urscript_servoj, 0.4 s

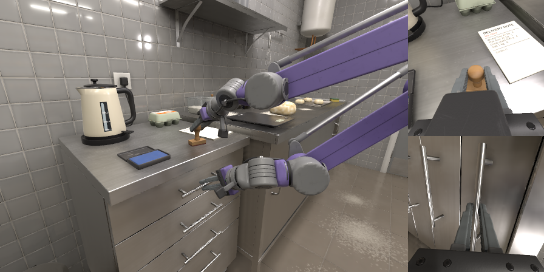R joints -35 67 123 -54 40 151, 702 209 760, 86 0 -50, 50 0 86, 12. L joints 2 44 104 26 30 -31, 799 149 934, 80 -20 -57, -24 -97 0, 29. Torso joints 282. Camera 302 621 1110, 67 -69 -29, -72 -70 0
servoj([-0.6024, 1.1616, 2.1529, -0.9461, 0.6985, 2.6431]) # right
rq_move(218) # right
servoj([0.0293, 0.7700, 1.8218, 0.4537, 0.5312, -0.5489]) # left
rq_move(161) # left
set_torso([0.282])

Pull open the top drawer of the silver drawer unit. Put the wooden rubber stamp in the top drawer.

servoj([-0.6330, 1.0926, 2.2499, -0.9689, 0.7230, 2.6730]) # right
rq_move(255) # right
servoj([0.0430, 0.7327, 1.7049, 0.4091, 0.6137, -0.6119]) # left
rq_move(255) # left
